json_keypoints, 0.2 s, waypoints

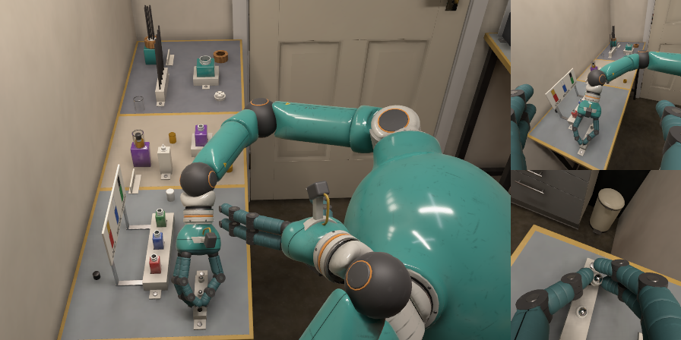R 422 164 47, -19 70 -68, 79 52 32, 3, tips 0 -11 145, 12 6 146, -12 13 147. L 271 204 373, 64 -69 -33, -76 -62 -17, 126, tips 0 75 145, 12 -74 147, -12 -74 147. Base. Camera 164 754 937, 18 -73 -66, -97 -24 0
{"right": {"points": [445.5, 79.2, 128.5, 413.2, 157.6, 42.8, 431.5, 169.8, 50.2], "thumb": [0.0, -11.0, 145.1], "index": [11.5, 5.8, 145.7], "middle": [-11.5, 12.8, 146.7]}, "left": {"points": [194.1, 287.7, 413.0, 215.1, 158.9, 360.9, 326.7, 249.8, 386.0], "thumb": [0.0, 75.2, 145.4], "index": [11.5, -74.1, 146.5], "middle": [-11.5, -74.1, 146.5]}, "base": [0.0, 0.0, 0.000]}

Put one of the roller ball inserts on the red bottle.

{"right": {"points": [452.0, 69.0, 151.5, 432.3, 151.8, 66.3, 449.4, 160.0, 72.7], "thumb": [0.0, -8.4, 144.3], "index": [11.5, 5.7, 145.6], "middle": [-11.5, 9.5, 145.7]}, "left": {"points": [194.1, 287.6, 413.1, 215.0, 158.8, 360.9, 326.6, 249.7, 386.1]}}
